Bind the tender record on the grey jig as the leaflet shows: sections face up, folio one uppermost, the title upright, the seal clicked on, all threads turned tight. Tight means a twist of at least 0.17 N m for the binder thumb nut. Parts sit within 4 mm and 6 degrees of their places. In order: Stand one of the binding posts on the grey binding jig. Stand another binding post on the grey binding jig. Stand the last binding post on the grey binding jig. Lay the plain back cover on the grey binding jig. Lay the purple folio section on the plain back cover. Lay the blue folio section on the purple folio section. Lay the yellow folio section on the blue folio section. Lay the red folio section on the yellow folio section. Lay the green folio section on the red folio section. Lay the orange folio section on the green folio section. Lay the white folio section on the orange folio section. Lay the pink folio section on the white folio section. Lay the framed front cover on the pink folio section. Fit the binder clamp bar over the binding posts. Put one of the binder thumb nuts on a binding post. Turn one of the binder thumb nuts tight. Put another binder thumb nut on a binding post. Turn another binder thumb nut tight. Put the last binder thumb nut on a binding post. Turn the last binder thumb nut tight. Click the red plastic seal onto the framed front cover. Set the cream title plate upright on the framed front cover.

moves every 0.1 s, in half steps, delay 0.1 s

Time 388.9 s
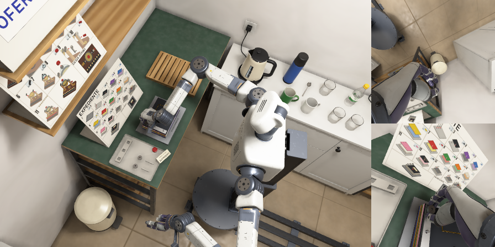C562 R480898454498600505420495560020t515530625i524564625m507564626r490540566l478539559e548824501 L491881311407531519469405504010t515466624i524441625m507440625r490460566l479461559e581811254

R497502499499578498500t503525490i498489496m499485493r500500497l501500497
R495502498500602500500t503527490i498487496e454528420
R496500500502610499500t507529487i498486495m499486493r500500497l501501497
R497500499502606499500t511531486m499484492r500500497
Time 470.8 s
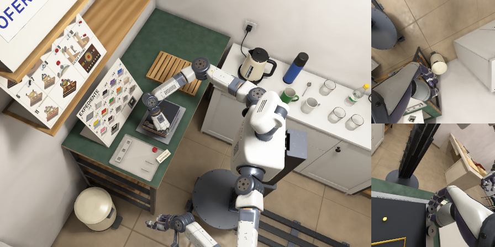C562 R504898444499600497558499418017t514530624i524563625m506561625r490543556l478541551e552829505 L491881311407531519469405504010t515466624i524441625m507440625r490460566l479461559e581811254

R503502501498610501500e575480566
R503502501498590501500t501511497m500494498
R503502501498570501500t501509497i499496499e531460528
R502502499498560501500t501507498i499497499m500494498e510434515
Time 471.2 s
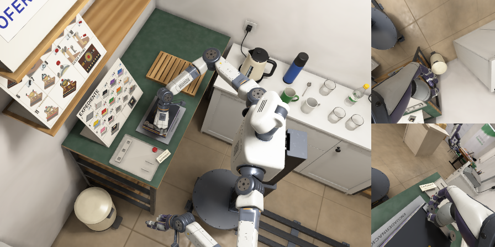C562 R504898444497600499485499401017t515531624i524563625m506562625r490543556l478541551e566825518 L491880311407531519470405504010t515466624i524441625m507440625r490460566l479461559e581810254

R501502502498558501500m500495498
R501502502500552500500e494444497
R503502501500546500500t501509498m500494498
R504502500500544500500t501511497i499495499m500493497
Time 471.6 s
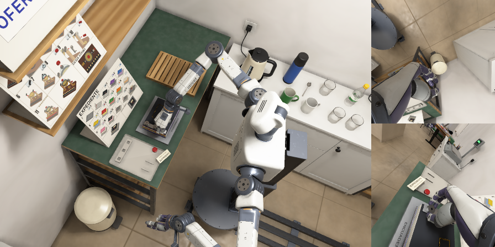C562 R504898444496600500442498419018t515530624i524563625m506562625r490543556l478541551e566811519 L491880311407531519470405504010t515466624i524441625m507440625r490460566l479461559e581810254

R503502501500544500500
R502502499500550500500
R502502499500566500500
R501502502500580500500
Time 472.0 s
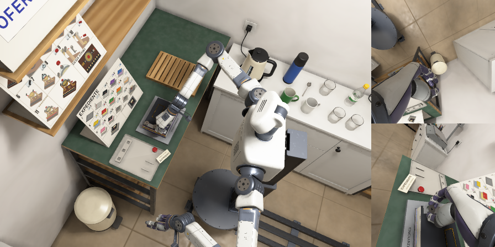C562 R504898444496600501420498440017t514530624i523563625m507562625r490543556l478541551e569816520 L491881311407531519469405504010t515466624i524441625m507440625r490460566l479461559e581810254

R500502500500592500500e476554477
R500502500500604500500t502509498
R499502498500612500500i500496499m499494498e435548440
R499502498502614499500
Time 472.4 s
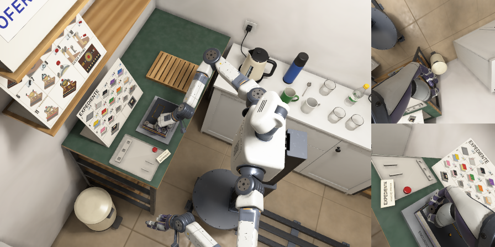C562 R504898444498600502401497513017t515530624i523563625m507561625r490543556l478541551e561830513 L491880311407531519469405504010t515466624i524441625m507440625r490460566l479461559e581811254

R499502498501614497500i500497499e433546418
R501502497501614497500t501509498m500495498e438538415
R501502497501600497500t501508498i499498499e444510426
R501502497503576496500t501507498m500496498e453486443
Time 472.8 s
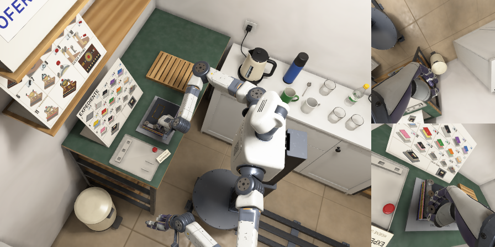C562 R504898444499600502436498577017t515530624i524563625m506561625r490543556l478541551e551837500 L491880311407531519469405504010t515466624i524441625m507440625r490460566l479461559e581810254

R502500499503548496500m500495498e469480464
R502500499501522497500t502509498i500497499m500494498
Rt502512497i499495499m500492497
Rt502508498i499496499m499494498
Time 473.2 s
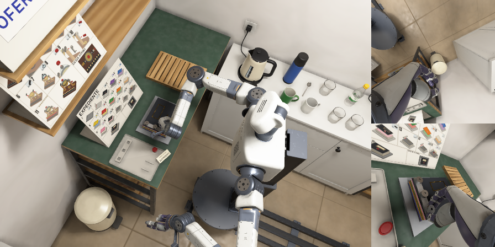C562 R504898444501600502469498595018t514530624i524563625m506562625r490543556l478541551e545834492 L491881311407531519469405504010t515466624i524441625m507440625r490460566l479461559e581811254

hold
hold
Rt501507498m500495498
hold
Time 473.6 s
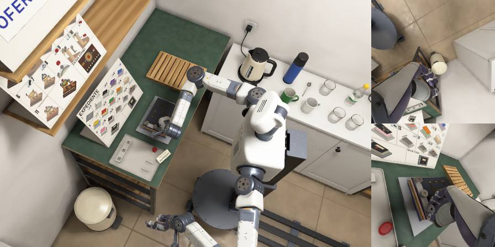C562 R504898444501600502470498595017t515530624i523563625m506561625r490543556l478541551e545834492 L491881311407531519469405504010t515466624i524441625m507440625r490460566l479461559e581811254

Ri500497499
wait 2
Rt500504499i500498500m500497499e496492497
R499498498500494500500t500499500i499500500m500499500e494476501
R497498499500466500500t500498500i500502500m500502500e501460518
R497498499500432500500t500496500i500504500m500504500
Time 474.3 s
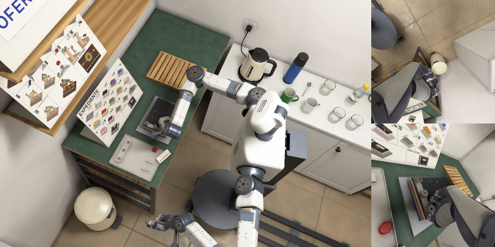C562 R504898444501600502468498595019t515529624i524564625m506562625r490543556l478541551e544832492 L491881311407531519469405504010t515466624i524441625m507440625r490460566l479461559e581811254

R502498499500406500500t500494500i500506500m500508500r500499502l500499501
R503498501500390500500t500496500i500504500m500508500r500500504l501497503
R504498503500386500500r500499504l501498505
R502500504498384501500m500501500e574464578
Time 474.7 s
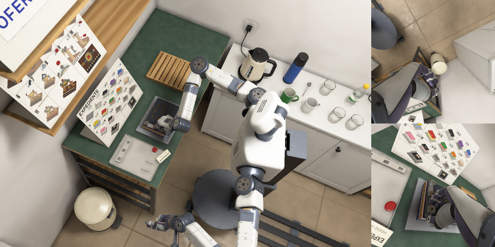C562 R504897443500600503412498547031t515524624i524570625m506571625r490543559l478539553e554822507 L491881311407531519470405504010t515466624i524441625m507440625r490460566l479461559e581810254

R501500502498384501500r501497504
R501500502498384501500r500498505l501500502e557448551
R501500502498400501500r500498503
R499498503498418501500r500500502l500500502
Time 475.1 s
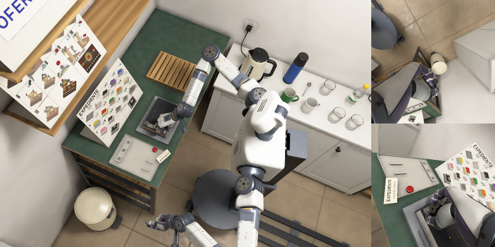C562 R505898444498600503404499473032t515524624i524570625m506571625r490540563l479539556e564815517 L491881311407531519469405504010t515466624i524441625m507440625r490460566l479461559e581810254

R500498500497428499500l500500502e476410472
R497498499498446501500r500501501
R493496504499470503500
R499500503499482498500l500500501e477454467
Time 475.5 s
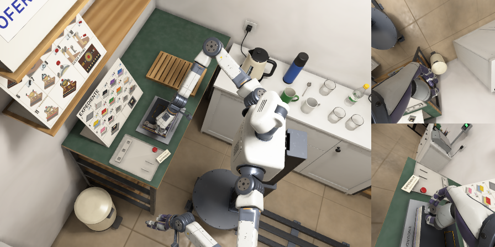C562 R505897444496600500431498427032t515524624i524570625m506571625r490540566l479539559e561799513 L491880311407531519469405504010t515466624i524441625m507440625r490460566l479461559e581810254

R497498504499484498500e486474478
R496500502501484502500
R498500501501484502500
R501502502500484500500
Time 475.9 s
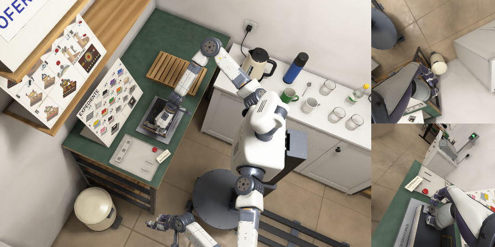C562 R504897444496600500441497419032t515524624i524570625m506571625r490540566l478539560e559794510 L491881311407531519469405504010t515466624i524441625m507440625r490460566l479461559e581811254

R501500502500482500500
R500500500500482500500
R500500500500484500500e512542514
R500500500500484500500
